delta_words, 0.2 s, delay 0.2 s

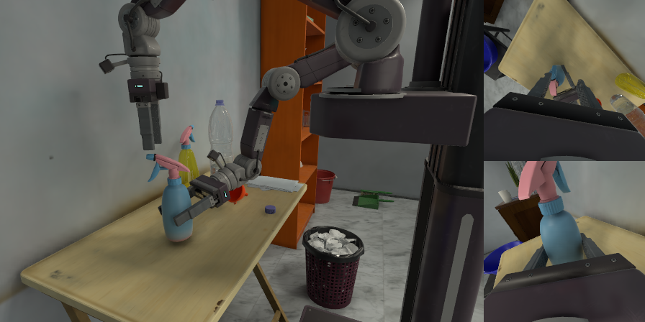R -177 309 637, -72 27 -64, -66 0 75, 68. L -215 134 668, 1 100 0, -4 0 100, 60. Camera 388, 0 27 96, 100 1 0

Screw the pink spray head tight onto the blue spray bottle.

R right 71 up 6 near 28 ccw 9 tipleft 1 close 6 L left 13 up 1 away 6 tipaway 0
